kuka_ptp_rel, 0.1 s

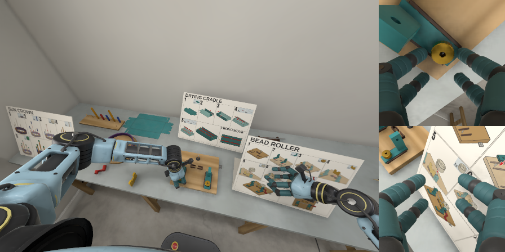R joints -30 54 10 118 -95 47 -138, 419 -271 182, 48 57 -67, 76 -65 0, 38, tips 18 -27 131, 19 27 131, -19 27 131, -19 -27 131. L joints 59 38 -101 100 -121 66 -69, 383 134 43, 0 0 -100, -76 -65 0, 34, tips 19 25 131, 19 -25 131, -19 -25 131, -19 25 131. Torso joints 813. Base. Camera 130 16 733, 66 14 -74, 21 -98 0

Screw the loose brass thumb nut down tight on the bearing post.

R: GRIP(38.2)
L: PTP_REL {A1 -1.09, A2 -0.03, A3 1.16, A4 0.17, A5 -0.74, A6 0.65, A7 7.43}
L: GRIP(33.7)
